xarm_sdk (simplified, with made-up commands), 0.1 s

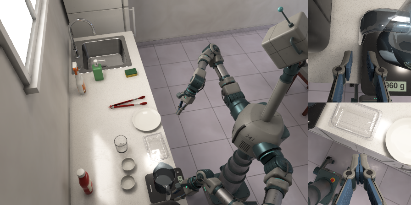R 384 -247 228, 52 24 -82, 42 -91 1, 0. L 516 179 92, 56 -4 -82, 0 -100 5, 25. Base. Camera 745 600 1354, -16 -64 -75, -97 24 0
right.set_servo_cartesian([383.9, -246.8, 228.3, 179.5, -34.8, 25.4])
right.set_gripper_position(0)
left.set_servo_cartesian([516.5, 179.0, 92.4, 176.5, -34.3, 2.2])
left.set_gripper_position(219)
base.move(0.0, 0.0, 0.0)

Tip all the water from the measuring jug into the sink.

right.set_servo_cartesian([383.3, -247.0, 228.8, 179.5, -34.9, 25.4])
left.set_servo_cartesian([539.3, 178.2, 90.9, 176.4, -34.6, 2.2])
base.move(0.1, 0.2, 0.0)
